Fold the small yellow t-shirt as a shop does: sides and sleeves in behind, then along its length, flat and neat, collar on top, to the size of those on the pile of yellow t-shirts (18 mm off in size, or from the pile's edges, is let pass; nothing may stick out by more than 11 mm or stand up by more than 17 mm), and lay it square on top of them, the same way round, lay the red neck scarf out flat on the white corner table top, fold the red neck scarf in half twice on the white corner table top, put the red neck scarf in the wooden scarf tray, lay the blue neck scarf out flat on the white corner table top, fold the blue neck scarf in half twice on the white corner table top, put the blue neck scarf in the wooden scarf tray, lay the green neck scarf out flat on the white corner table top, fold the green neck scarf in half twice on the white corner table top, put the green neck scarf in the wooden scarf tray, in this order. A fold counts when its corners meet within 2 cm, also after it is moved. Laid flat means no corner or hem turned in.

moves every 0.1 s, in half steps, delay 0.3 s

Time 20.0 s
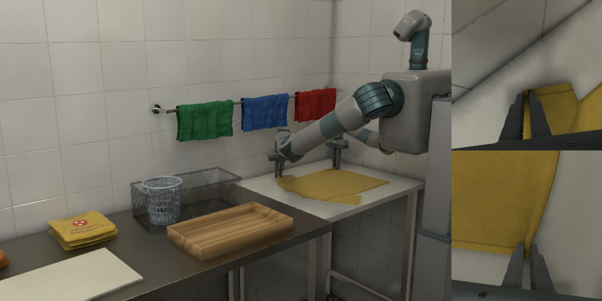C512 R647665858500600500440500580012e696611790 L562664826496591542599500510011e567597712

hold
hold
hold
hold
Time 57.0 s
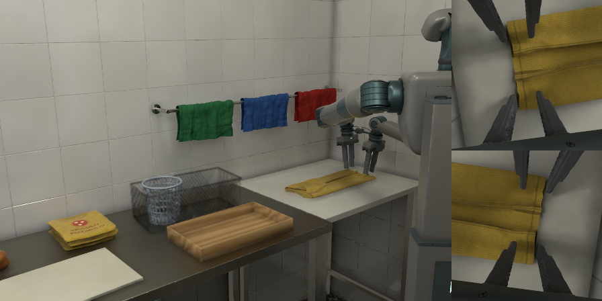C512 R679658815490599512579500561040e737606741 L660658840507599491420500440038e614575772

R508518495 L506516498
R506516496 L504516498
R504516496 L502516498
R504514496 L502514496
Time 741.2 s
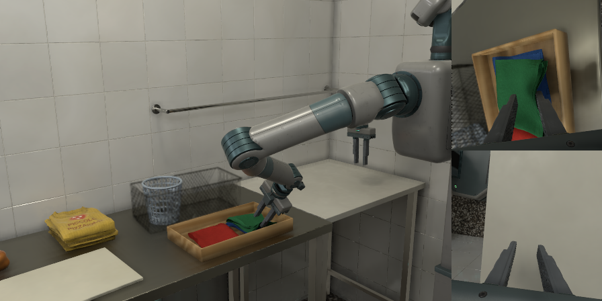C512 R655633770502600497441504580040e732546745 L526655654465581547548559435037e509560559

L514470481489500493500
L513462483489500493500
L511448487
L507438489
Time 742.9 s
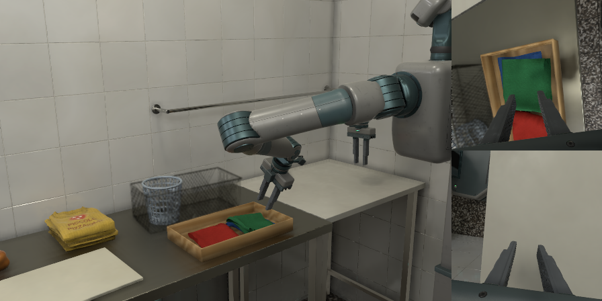C512 R655633770502600497441504580044e732546745 L530636649472588538552547429051e507547555

R509486487500500500521 L524462494485500489516
R509486487 L524466496485500489500
R509486489 L522472496485500489508
R509486489 L520480496489500491500
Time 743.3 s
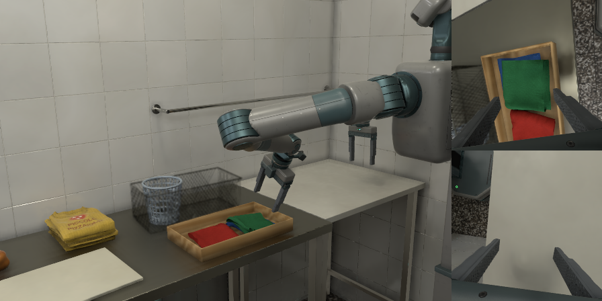C512 R656631769502600497441504580105e734545745 L532632648475590535554543427103e506545556

R509486489 L516486497491500493500
R509486489
R507486487
hold
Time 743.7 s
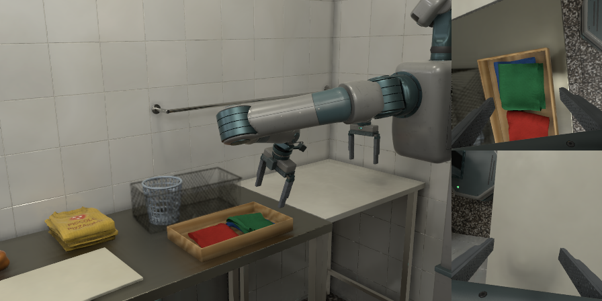C512 R657629767502600497441504580126e735544744 L535627648480594527556534424126e505543559

R503492494
hold
hold
hold
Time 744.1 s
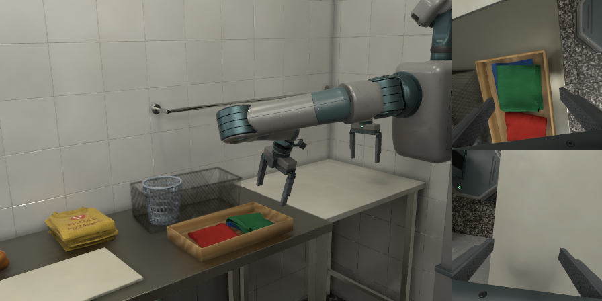C512 R658627766502600497441504580126e737544744 L536627648482595525557531424126e505543560

hold
hold
R504500500
hold
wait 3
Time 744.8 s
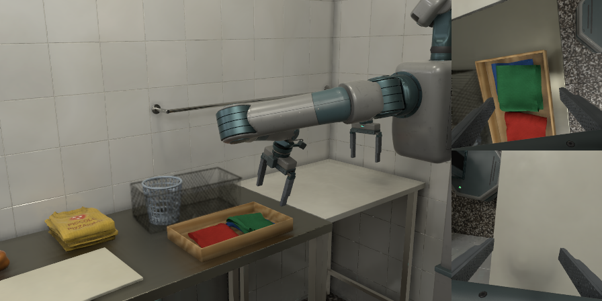C512 R658627766502600497441504580126e737543744 L536627648482595525557531424126e505543560

hold
hold
hold
hold
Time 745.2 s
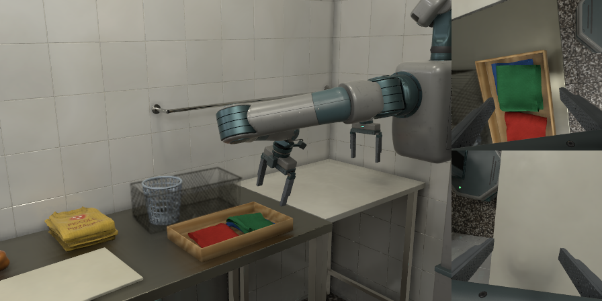C512 R658627766502600497441504580126e737544744 L536627648482595525557531424126e505543560

hold
hold
hold
hold
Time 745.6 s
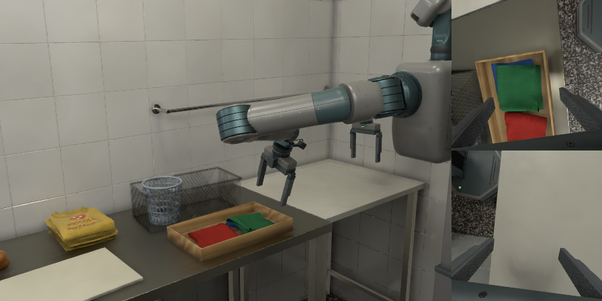C512 R658627766502600497441504580126e737544744 L536627648482595525557531424126e505543560

done
